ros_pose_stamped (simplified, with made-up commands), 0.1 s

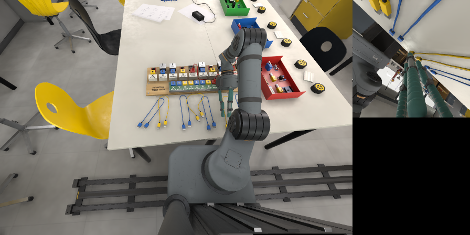R 353 -103 45, -87 -2 -50, 50 3 -87, 28. Base. Head 0 63. Camera 3 169 698, 45 0 -89, 0 -100 0
pose: {position: {x: 0.3526, y: -0.1035, z: 0.0450}, orientation: {x: -0.600, y: -0.624, z: 0.355, w: 0.352}}
gripper: {position: 0.0276}
base: {forward: 0.0000, left: 0.0000, turn_left: 0.000}
head: {pan: -0.001, tilt: 1.101}

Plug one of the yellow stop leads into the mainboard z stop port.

pose: {position: {x: 0.3506, y: -0.1035, z: 0.0450}, orientation: {x: -0.602, y: -0.626, z: 0.352, w: 0.350}}
gripper: {position: 0.0246}
